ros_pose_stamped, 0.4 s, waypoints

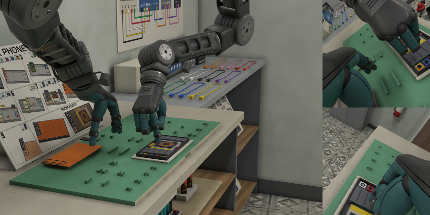R 122 53 50, -16 2 -99, 1 100 2, 0, tips 22 43 81, 18 46 124, 6 44 74, -10 40 67. L 236 107 64, 0 0 -100, 3 100 0, 96, tips 16 13 123, 23 -105 125, 6 -106 125, -10 -40 65. Base. Camera -337 1139 419, 37 -90 -24, -93 -38 -1
right_pose: {position: {x: 0.1216, y: 0.0531, z: 0.0499}, orientation: {x: -0.002, y: -0.997, z: -0.011, w: 0.081}}
right_gripper: {position: 0.0000}
right_thumb: {thumb_x: 0.0223, thumb_y: 0.0432, thumb_z: 0.0812}
right_index: {index_x: 0.0178, index_y: 0.0461, index_z: 0.1240}
right_middle: {middle_x: 0.0060, middle_y: 0.0440, middle_z: 0.0743}
right_ring: {ring_x: -0.0103, ring_y: 0.0400, ring_z: 0.0666}
left_pose: {position: {x: 0.2360, y: 0.1072, z: 0.0636}, orientation: {x: -0.015, y: -1.000, z: -0.002, w: 0.000}}
left_gripper: {position: 0.0960}
left_thumb: {thumb_x: 0.0155, thumb_y: 0.0125, thumb_z: 0.1228}
left_index: {index_x: 0.0235, index_y: -0.1046, index_z: 0.1247}
left_middle: {middle_x: 0.0064, middle_y: -0.1064, middle_z: 0.1254}
left_ring: {ring_x: -0.0099, ring_y: -0.0398, ring_z: 0.0655}
base: {forward: 0.0000, left: 0.0000, turn_left: 0.000}

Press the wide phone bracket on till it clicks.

right_pose: {position: {x: 0.1215, y: 0.0565, z: 0.0351}, orientation: {x: -0.003, y: -0.997, z: -0.001, w: 0.072}}
right_thumb: {thumb_x: 0.0217, thumb_y: 0.0443, thumb_z: 0.0804}
right_index: {index_x: 0.0167, index_y: 0.0480, index_z: 0.1249}
right_middle: {middle_x: 0.0060, middle_y: 0.0439, middle_z: 0.0742}
right_ring: {ring_x: -0.0103, ring_y: 0.0399, ring_z: 0.0665}
left_pose: {position: {x: 0.2359, y: 0.1074, z: 0.0637}, orientation: {x: -0.015, y: -1.000, z: -0.002, w: 0.000}}
left_thumb: {thumb_x: 0.0151, thumb_y: 0.0119, thumb_z: 0.1233}
left_index: {index_x: 0.0236, index_y: -0.1062, index_z: 0.1248}
left_middle: {middle_x: 0.0058, middle_y: -0.1061, middle_z: 0.1252}
left_ring: {ring_x: -0.0100, ring_y: -0.0398, ring_z: 0.0656}
